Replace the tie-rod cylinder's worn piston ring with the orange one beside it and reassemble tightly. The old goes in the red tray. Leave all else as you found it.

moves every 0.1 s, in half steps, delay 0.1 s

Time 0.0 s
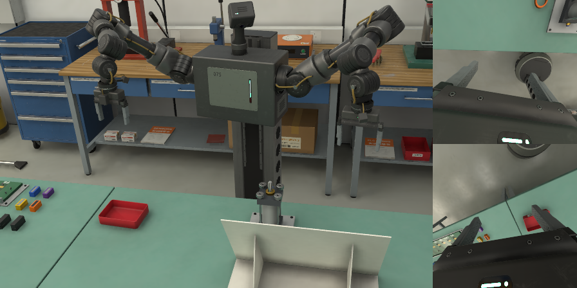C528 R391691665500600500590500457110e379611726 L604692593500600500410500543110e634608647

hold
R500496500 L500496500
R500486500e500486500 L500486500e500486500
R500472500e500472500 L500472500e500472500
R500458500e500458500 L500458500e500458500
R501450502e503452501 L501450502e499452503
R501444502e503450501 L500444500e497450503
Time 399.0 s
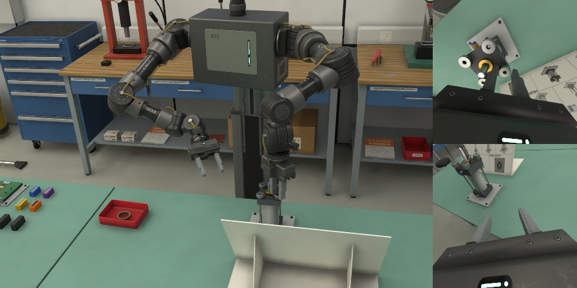C528 R484726619531550419407500464058e398672677 L536717564500600500554500416029e585623591

L500500500500376500500e500502500
L501500502500376500500
L500498500500374500500e500498500
L500500500500376500500
L498498501500376500500e496492500
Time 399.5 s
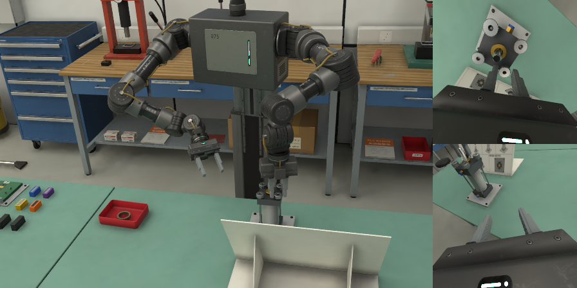C528 R484726619531550419407500464058e398672677 L536717564500600500599500515029e585625591

L501502502500376500500
L500500500500376500500e494494501
L501502502502376499500e496496500
L500498500500376500500
L500498500500376500500e498502501
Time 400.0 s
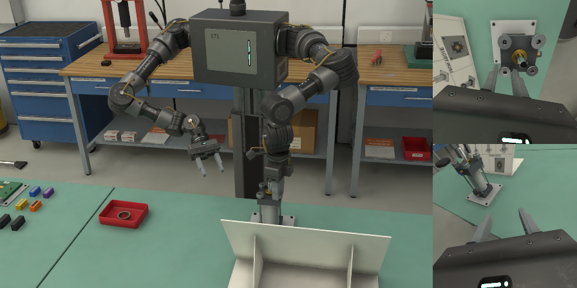C528 R484726619531550419407500464058e398672677 L536717564500600500537500593029e585624591

L500498500500376500500
L498498501500376500500e500494500
L501500502500376500500e500498500
L500500500500376500500e500494500
L500500500500400500500e500492500
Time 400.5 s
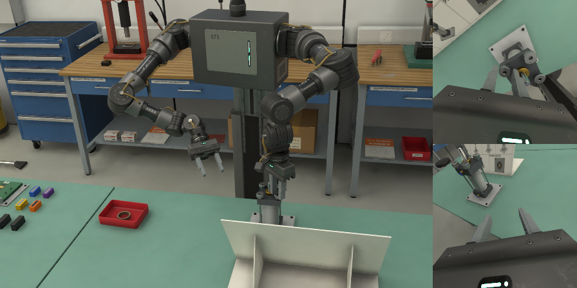C528 R484726619531550419407500464058e398672677 L536716564500600500439500579029e585624591

L500502500500444500500
hold
hold
L500498500500500500471
hold
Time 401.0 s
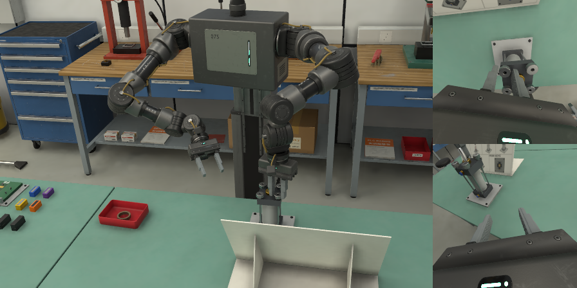C528 R484726619531550419407500464058e398672677 L536717564500600500415500553029e585623591

hold
hold
L500500500500526500500
L500500500500570500500
L500500500500606500500
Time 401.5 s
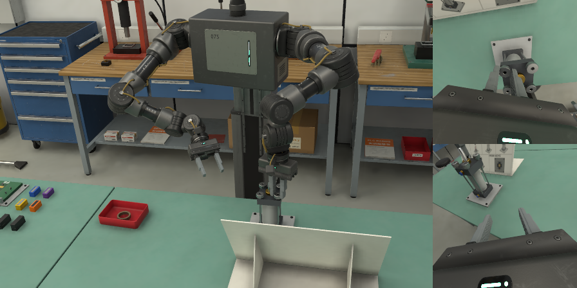C528 R484726619531550419407500464058e398672677 L536717564500600500421500562023e584623591

L500500500500622500500e492474501
L500500500500624500500
L500500500500626500500
L500500500500626500500
L502500499500626500500e494490501
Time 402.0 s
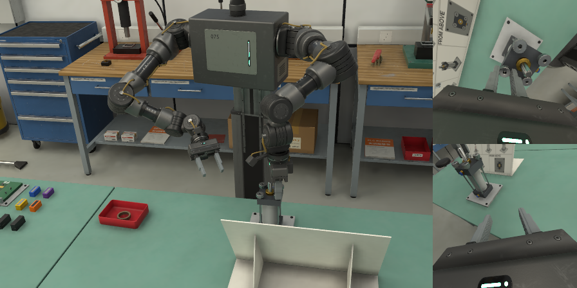C528 R484726619531550419407500464058e398672677 L536717564500600500510500599023e583619592

L502500499500624500500
L502500499500624500500e500500500
L502500499500624500500
L502500499500626500500e502506499
L500500500499624498500
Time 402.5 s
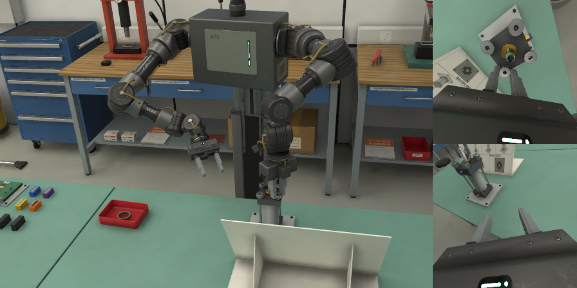C528 R484726619531550419407500464058e398672677 L536717564500600500586500551023e582617592

L500500500500622500500e502506499
L499500498500624500500
L499500498500624500500e500502500
L499500498500624500500
L499500498500624500500e504502500
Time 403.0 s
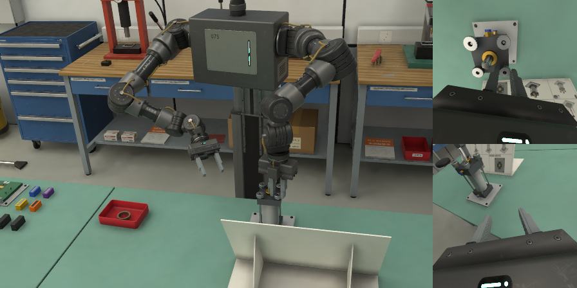C528 R484726619531550419407500464058e398672677 L536717564500600500587500451023e582617592

L500500500498626501500
L500500500498626501500e506508499
L500500500500624500500
L500500500500626500500e502506499
L500500500500626500500
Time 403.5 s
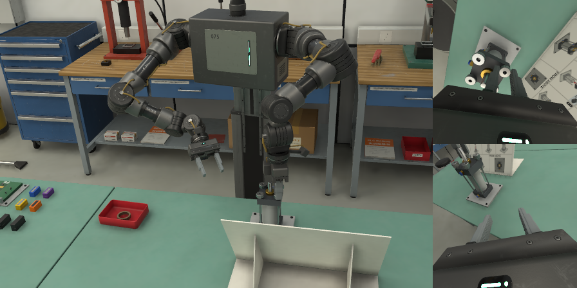C528 R484726619531550419407500464058e398672677 L536717564500600500492500400023e582617592

L500500500500624500500
L500500500500600500500
L500500500500556500500
hold
hold
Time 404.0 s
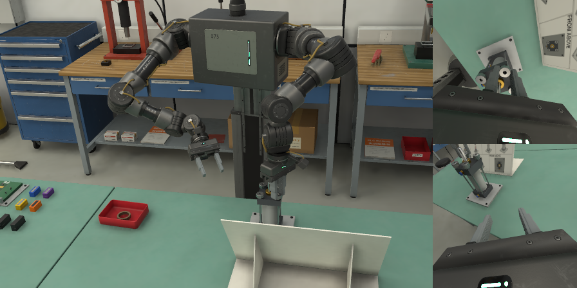C528 R484726619531550419407500464058e398672677 L536717564500600500425500434023e581615592

hold
L500500500500500500510
L500500500500500500505
hold
hold
hold
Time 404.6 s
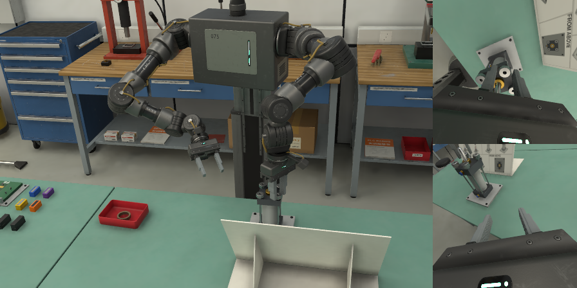C528 R484726619531550419407500464058e398672677 L536717564500600500425500434028e581615592

hold
L500498500500474500500
L500498500500430500500
L500498500500394500500
L500500500500378500500
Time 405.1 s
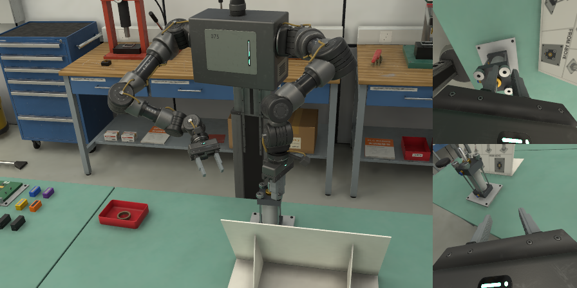C528 R484726619531550419407500464058e398672677 L536717564500600500438500421028e582616592

L500500500500376500500
L499500503500376500500
L498500501500376500500
L500500500500376500500
L500500500499376498500
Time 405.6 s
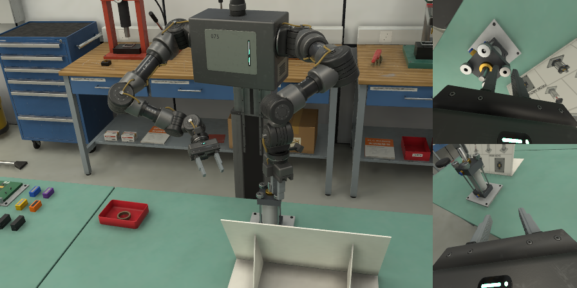C528 R484726619531550419407500464058e398672677 L536717564500600500545500411028e584622591

L501500502499376498500e502508499
L500500500500376500500e500498500
L500500500500376500500
L500500500500376500500e500498500
L500500500500374500500
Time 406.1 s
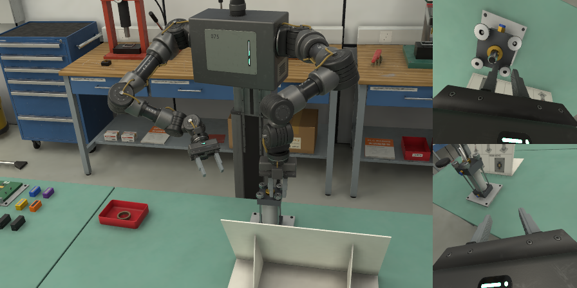C528 R484726619531550419407500464058e398672677 L536717564500600500600500494028e585625591

L500498500500376500500e500492500
L501500502500376500500e500498500
L498500501500376500500e500494500
L501500502500374500500e498500501
L500500500500376500500
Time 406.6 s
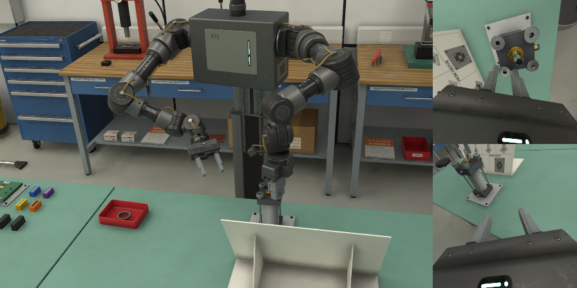C528 R484726619531550419407500464058e398672677 L536717564500600500555500583028e585624591

L500498500500378500500e500496500
L500500500500376500500
L500498500500376500500e496492500
L501500502500376500500
L500500500500376500500e500496500
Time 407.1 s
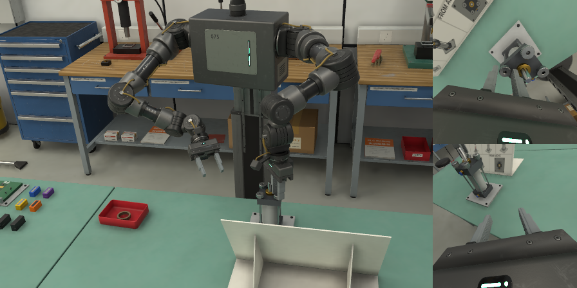C528 R484726619531550419407500464058e398672677 L536717564500600500456500590028e585625591

L500502500500376500500e500498500
L498498501500376500500
L498498501500400500500
L500500500500444500500
hold
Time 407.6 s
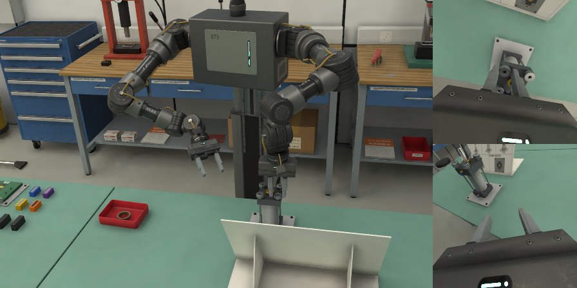C528 R484726619531550419407500464058e398672677 L536717564500600500402500518028e585625591

hold
L501500502500500500471
hold
hold
hold
hold
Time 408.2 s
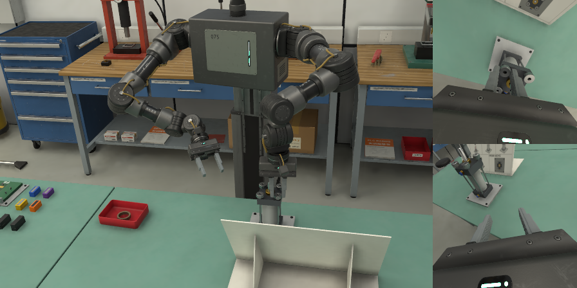C528 R484726619531550419407500464058e398672677 L536717564500600500401500514023e585626591

hold
L500498500500526500500
L500498500500570500500e494484501
L500500500500606500500
L500500500500622500500
L500500500500624500500e489478500
